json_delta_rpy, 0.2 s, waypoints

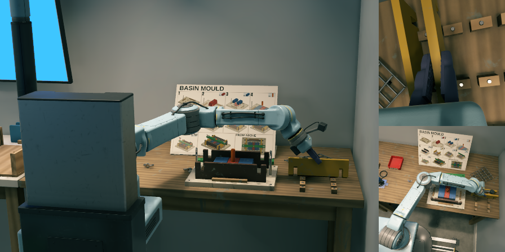R 457 -584 77, 0 -66 -75, -100 0 0, 11. Base. Camera -1351 -539 631, 95 21 -24, 21 -98 -2

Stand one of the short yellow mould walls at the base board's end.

{"arm": {"position": {"x": 0.3, "y": 0.8, "z": 42.8}, "rotation": {"roll": -0.3, "pitch": 0.4, "yaw": 0.0}, "grip": 0.00}, "base": {"forward": 0.0, "left": -0.1, "turn_left": 0.0}}
